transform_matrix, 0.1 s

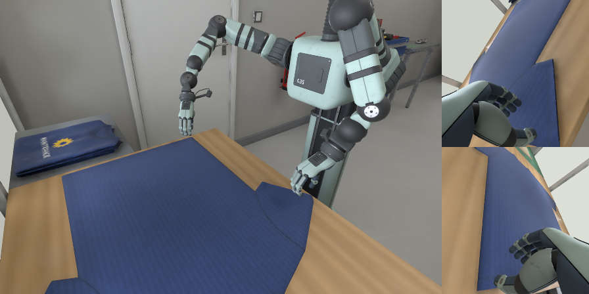R 525 -236 56, -1 0 -100, 64 77 -1, 38, tips 13 14 104, 18 65 106, 3 65 105, -10 65 102. L 414 257 55, 0 0 -100, -96 27 0, 38, tips 13 -14 104, 18 -64 106, 4 -64 105, -10 -65 102. Base. Camera 912 569 517, -47 -71 -52, -83 56 0
right matrix: -0.769 0.638 -0.015 0.525 0.639 0.770 -0.002 -0.236 0.010 -0.011 -1.000 0.056; gripper: 0.038; thumb: 0.013 0.014 0.104; index: 0.018 0.065 0.106; middle: 0.003 0.065 0.105; ring: -0.010 0.065 0.102
left matrix: -0.269 -0.963 0.004 0.414 -0.963 0.269 0.002 0.257 -0.003 -0.003 -1.000 0.055; gripper: 0.038; thumb: 0.013 -0.014 0.104; index: 0.018 -0.064 0.106; middle: 0.004 -0.064 0.105; ring: -0.010 -0.065 0.102
base: 0.000 0.000 0.000

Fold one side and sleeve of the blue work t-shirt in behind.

right matrix: -0.783 0.622 -0.016 0.523 0.622 0.783 -0.002 -0.234 0.011 -0.011 -1.000 0.050; thumb: 0.013 0.013 0.105
left matrix: -0.260 -0.966 0.003 0.415 -0.966 0.260 0.002 0.257 -0.003 -0.002 -1.000 0.053; middle: 0.003 -0.065 0.105
